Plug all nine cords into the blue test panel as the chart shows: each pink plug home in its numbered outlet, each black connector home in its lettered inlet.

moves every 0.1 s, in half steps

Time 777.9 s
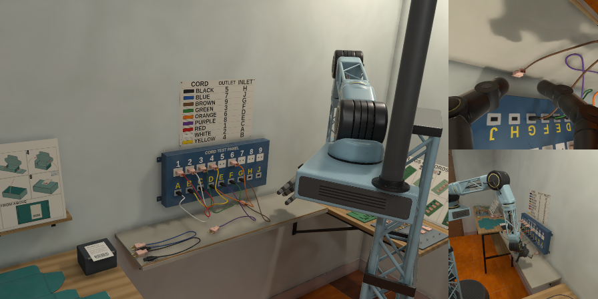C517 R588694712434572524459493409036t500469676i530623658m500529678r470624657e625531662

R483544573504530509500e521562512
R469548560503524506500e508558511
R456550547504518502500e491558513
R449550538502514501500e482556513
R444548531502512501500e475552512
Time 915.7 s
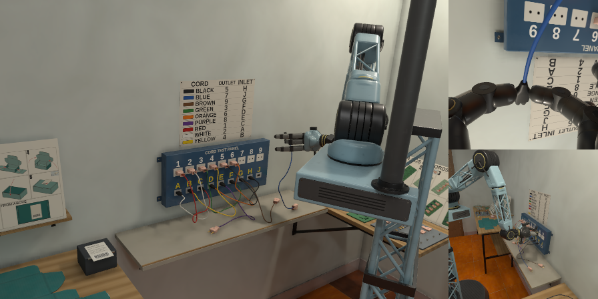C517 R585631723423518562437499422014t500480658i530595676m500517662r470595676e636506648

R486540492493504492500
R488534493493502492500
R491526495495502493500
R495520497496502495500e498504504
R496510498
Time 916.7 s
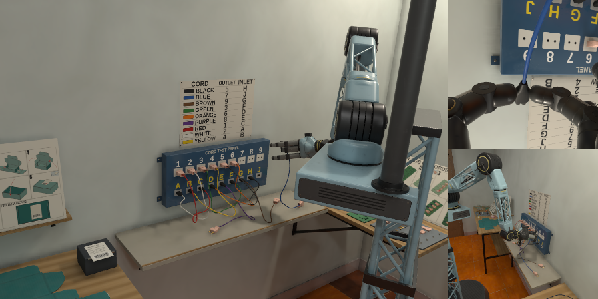C517 R582640721426526562435499424014t500480658i530595676m500517661r470595676e633509650

R492520498490502490500
R483540498480504482500
R476552498476504478500
R476558498472506476500
R478560499469506474500
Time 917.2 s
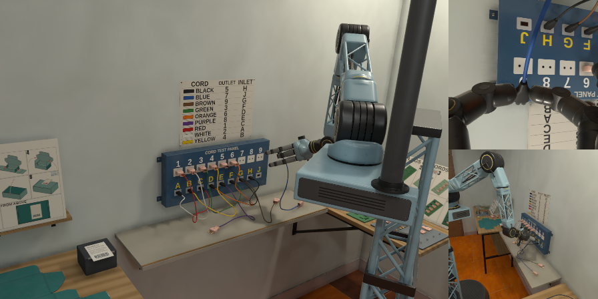C517 R578651721433547558433496426014t500480658i530595676m500517661r470595676e622506651

R476560498470506472500
R478558499470508472500e440492501
R478556499469508474500
R480552503471508475500
R480550503471508475500
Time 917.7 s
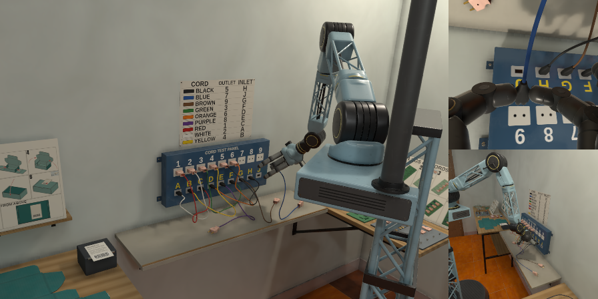C517 R573668721451575545427493432014t500480658i530595676m500517661r470595676e607506653

R478546506472508476500
R481542510476508478500
R480540519482506483500
R475536532488506489500
R470534538e489542519
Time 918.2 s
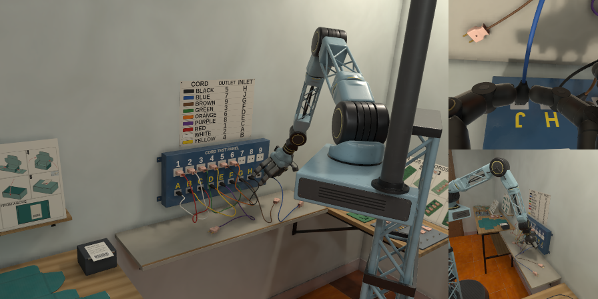C517 R568680725467589531422493438014t500480658i530595676m500517661r470595676e602513656

R472526535e478536515
R482516524498500499500t500516491m500475484e476524510
R491504511e489510503
Re499504502
hold
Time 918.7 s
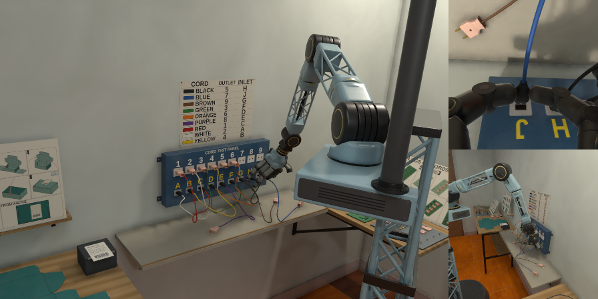C517 R563684730468590530422493438014t500480659i530595676m500517661r470595676e598518658

hold
hold
R500500500
hold
hold
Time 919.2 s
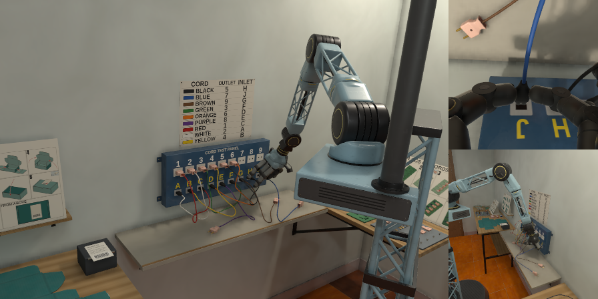C517 R564684730468590530422493438014t500480659i530595676m500517661r470595676e599518658

hold
R495500504501498498500
R492498510500496496500
R489500512498496495500
R487500511500496496500
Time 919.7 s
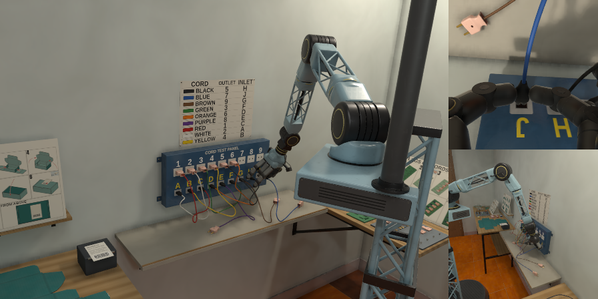C517 R562684732469591529423494436014t500480659i530595676m500517661r470595676e593518658

R492500510
R498498508501500498500
R494498506
R493500505
R495500504
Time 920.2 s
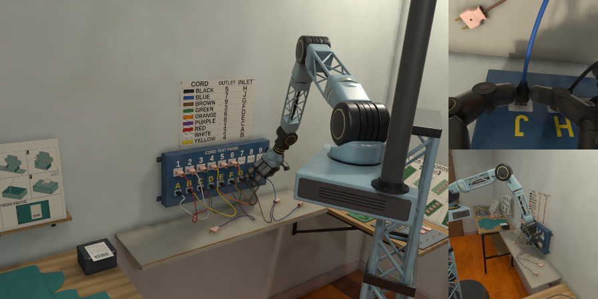C517 R560684734470591529424496436014t500480659i530595676m500517661r470595676e588519658

R497500505
R498498504
hold
hold
hold
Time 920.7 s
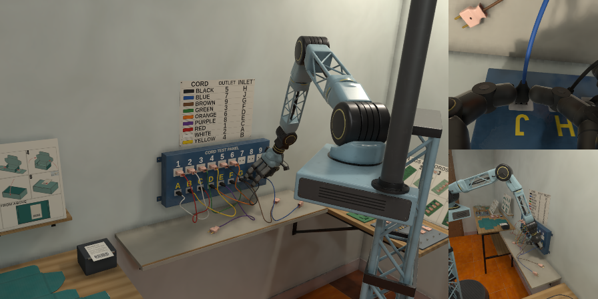C517 R560684735470591530424496436014t500480659i530595676m500517661r470595676e588520658

R497500505
R492500510
R491500513
R491502511
R492502510500500500500
